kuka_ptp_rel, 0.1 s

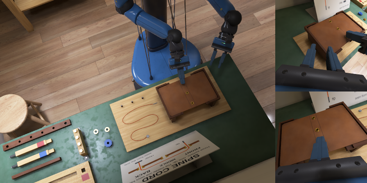R joints -28 -9 105 142 56 49, 522 -106 136, 80 -15 -59, -18 -98 0, 0. L joints -4 -5 111 -144 66 -44, 523 64 184, 55 -58 -60, -71 -70 2, 30. Torso joints 769. Base. Camera 997 -394 1375, -38 5 -92, 36 93 -10

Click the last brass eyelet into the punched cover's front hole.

R: PTP_REL {A1 0.03, A2 0.05, A3 -0.45, A4 -0.13, A5 -0.32, A6 0.25}
R: GRIP(0.1)
L: PTP_REL {A1 -0.01, A2 0.04, A3 -0.06, A4 0.00, A5 0.00, A6 0.00}
